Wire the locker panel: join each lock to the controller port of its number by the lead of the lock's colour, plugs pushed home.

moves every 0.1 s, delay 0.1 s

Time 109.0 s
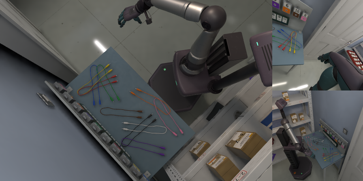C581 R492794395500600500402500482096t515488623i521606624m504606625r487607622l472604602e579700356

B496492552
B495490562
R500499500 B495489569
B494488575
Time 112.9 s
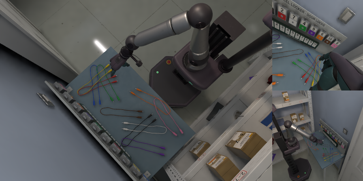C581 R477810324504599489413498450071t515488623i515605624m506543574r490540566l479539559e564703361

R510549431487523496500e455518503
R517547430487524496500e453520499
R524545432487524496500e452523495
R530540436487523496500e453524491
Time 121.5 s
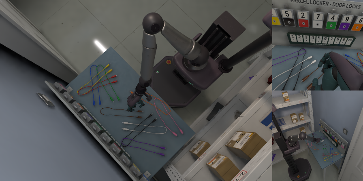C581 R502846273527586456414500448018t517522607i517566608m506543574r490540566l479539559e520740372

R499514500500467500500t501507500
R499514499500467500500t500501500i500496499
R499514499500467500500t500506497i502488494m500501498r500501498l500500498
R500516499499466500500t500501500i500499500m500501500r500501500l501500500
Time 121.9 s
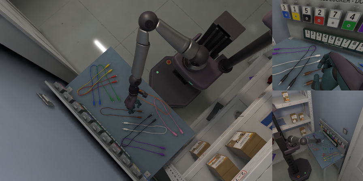C581 R502851273540586469438501422009t517529606i518563607m506543574r490540566l479539559e515754379

R500518499499467500500t501510496i501493496m500500499r500500499l500500499
R501525499500469500500t500499501i499506503m500500501r500500501l500500501
R501531498500472500500i499505502m500500501
R502533499500480500500r500500501
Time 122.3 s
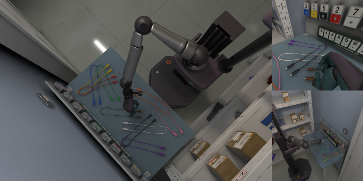C581 R502857274549586484468500405002t517534605i518559606m506543573r490540566l478539559e509769377

R502531499500488500500
R502521500t500499501
R502512500
hold
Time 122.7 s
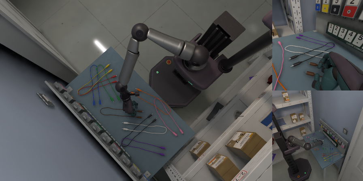C581 R503866273551586491482500402007t517531606i518563608m506544574r490540566l478539559e507776374

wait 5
R501499500
hold
hold
R506507498
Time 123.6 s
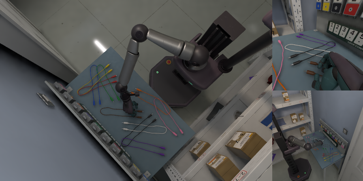C581 R503867273551586491482500402007t517531607i518563608m506544574r490540566l478539559e507776374

R511514496
R514520495
R513520495
R510514497
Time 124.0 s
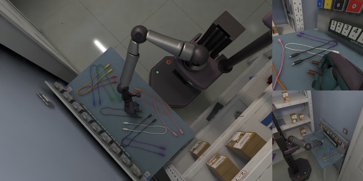C581 R506872272551586491482500402007t517531607i518563608m506544574r490540566l478539559e506779373

R506508498
hold
hold
hold
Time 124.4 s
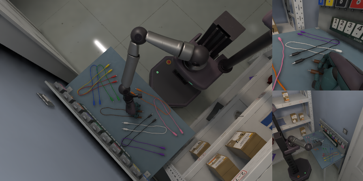C581 R507874272551586491482500402007t517531607i518563608m506544574r490540566l478539559e506781372

hold
R501501500
R501503500
R501505500
R501507501
R501506501
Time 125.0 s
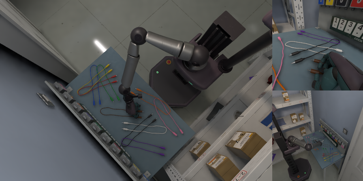C581 R507875272551586491482500402007t517531607i518563608m506544574r490540566l478539559e506782372

hold
R501502500
hold
hold
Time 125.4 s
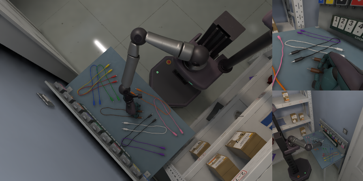C581 R507876272551586491482500402007t517531607i518563608m506544574r490540566l478539559e506783372

hold
hold
hold
Rt500503500i500496500
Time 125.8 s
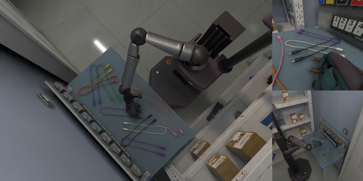C581 R507877272551586491482500402007t517531607i518563608m506544574r490540566l478539559e506783372

R501500500t500505500i500495500
hold
Ri500495500
Rt500499499i500498499
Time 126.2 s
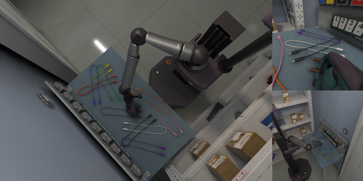C581 R507877272551586491482500402002t517535607i518559608m506544574r490540566l478539559e506783372

R501498501t501504497i502493496m500500498r500500498l501500498
R500487501500502500500t501510494i502489493m500500497r500500497
R497475502500505500500t501512494i502488494m500500497l501500497
R487466505500514500500t501508496i501492496m500500497r500500497
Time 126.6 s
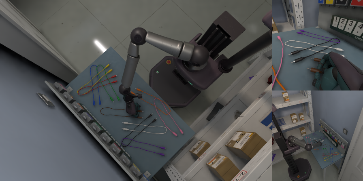C581 R507874272550586490481500402000t518535606i519557607m506544571r490540564l479539557e506780373

R477465508501524500500t501504498i501495498m500500497r500500497l501500498
R467471512501533500500m500500497r500500497l500500498
R461478514502538500500m500500497r500500497l500500498
R457485515502540500500t500505498m500500497l500500498
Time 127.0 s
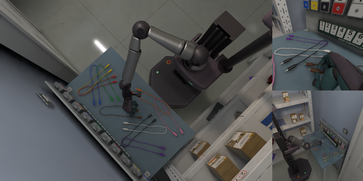C581 R498865274546586477453502412001t518534606i519557607m506544568r490540560l479539555e510769378

R455489516502541499500m500500497r500501497l500501498
R454490516502542499500
R453491517502542499500m500501497l500501498
R454491516502542500500t501506497i501494497r499501498
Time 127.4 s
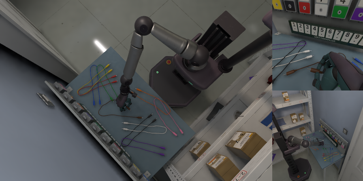C581 R483861278533586461420504441001t517534606i519557607m506544564r490541558l479541552e512757375

R453491516502542500500t501508496i501493496l500501499
R454491515501542500500t501509496i501492496l500501499
R454491515501542499500t501510495i502491495r500502499
R454491515501542499500t501511494i502490494
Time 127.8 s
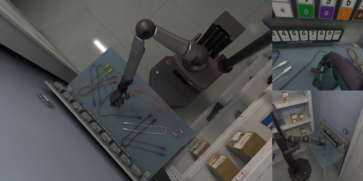C581 R468859282515586452402506481001t518535606i519557607m506545563r490542556l478542551e513745363

R454491515502542499500i502489494
R454491515502542499500t501512494i502488494e511476426
R455490514501541499500e514481421
R459491512501538499500e516488423
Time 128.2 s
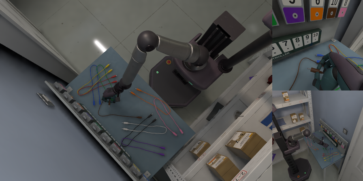C581 R452857287494587451404508526001t517535606i521557608m506545563r490543556l478542551e516737342

R463492509500534499500e519494420
R465492506500530499500e520501422
R465492501500527500500e513509440
R464493496500524500500e500516468
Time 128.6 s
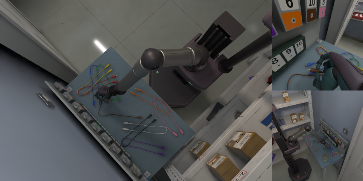C581 R440855290479587456418509557001t517535606i522556608m506545563r490543556l478542551e521736320

R464496493500522499500t503513493e488522492
R466500489499518498500t503509496i499493496e482526503
R468502485499513498500t503506497i498495497
R476503485499508499500
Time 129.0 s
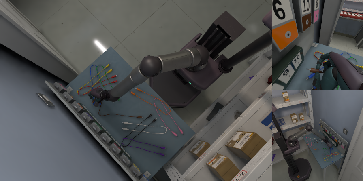C581 R428854287471587461432510573001t518534607i521556608m506545563r490543556l478542551e517743318

hold
Rt501506497
hold
hold
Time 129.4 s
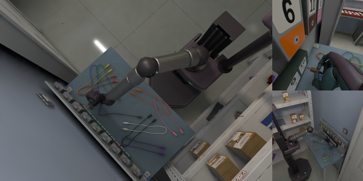C581 R425855285470587461434511575001t519534606i519557608m506545563r490543556l478542551e515747318

hold
R499501498500499500500
R497503496501498500500
R496503495
R495502495
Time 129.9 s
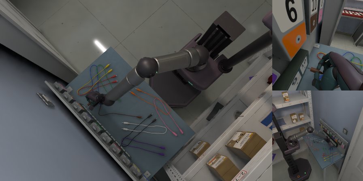C581 R424856284471588462433510574001t519534606i519557608m506545563r490543556l478542551e515748318

R495500496
R495499496
R496500495
R496499494
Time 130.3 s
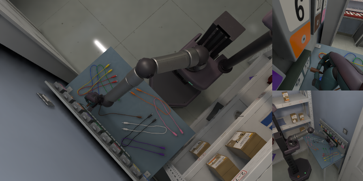C581 R422856282471588462433510574001t519534606i519557608m506545563r490543556l478542551e514750318

hold
hold
Rt500508496i501493496
Rt500509496i501492496
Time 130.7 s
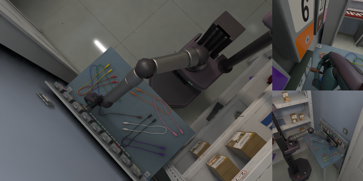C581 R421856281471588462433510574001t518535606i519557608m506545563r490543556l478542551e513751318

Rt501510495i502491495
Rt501511495i502490494
Rt502515492i503486491
Rt503524485i505478484m500500501r500499501l500500501
R500499499t504526482i506477481r500500501
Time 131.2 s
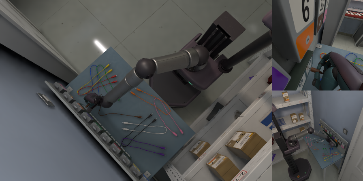C581 R421856281471588462433510574001t518535606i518557608m506545563r490543556l478542551e513751318

R498499497t504528479i507474478
R497498495m500500499r500500499
R495498493l501500499
R495497492
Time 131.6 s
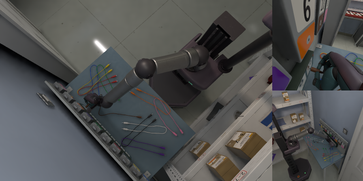C581 R421856281471588462433510574000t518536606i518558608m506545563r490543556l478542552e513752318

R494497490
R494497490
R495497491
hold
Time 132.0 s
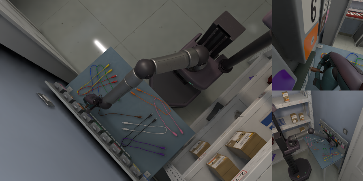C581 R420856280471588462434510574000t517537606i518558608m506545563r490543556l478542551e512754317

hold
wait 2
R499497498499499500500t503515491i503484490
R502497502t501500500i500499500
R505495504t500498500i500502500
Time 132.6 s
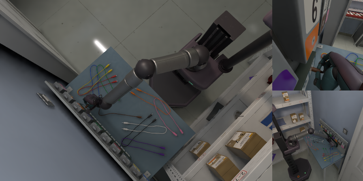C581 R420856280471588462434510574000t516537605i519558608m506545563r490543556l478542551e513753318

R508491507t500496500i499504500
R518486513499499501500t500494501i499505499m500499503r500499502l500499501
R527481518498499503500t501495501m500499506r500498506l500498505
R534481516496499506500i500502500m500500507r500499505l500499504e529461483
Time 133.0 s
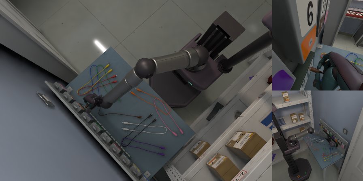C581 R422854281471587461433510573006t516532606i518563608m506544564r490542557l478541551e515747318

R537484511493499509500m500500506r500499503l501498504e534465472
R538487506492500510500i500499500m500500506r500500502l501499504e533472470
R538490502490501512500r500500502l501499504e525478481
R537493498488501513500r500500502e513485497
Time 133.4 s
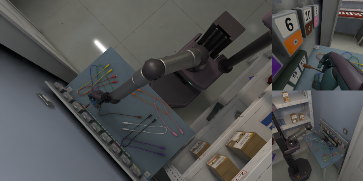C581 R433848284463581455431508572008t517530606i518564608m506543572r490541562l479539557e525737311

R537494493486501515500r500500502
R539495488484500517500r500500502l500500501
R542494485482498519500r500500502
R544495483483494518500
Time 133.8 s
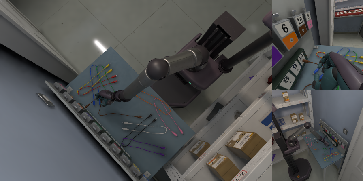C581 R444847283450568446431507572008t517530606i518564608m506543574r490541564l479539559e525734314

R545496482484487516500
R544499483488478511500r500500501
R544503483493469506500
R542506484499459502500
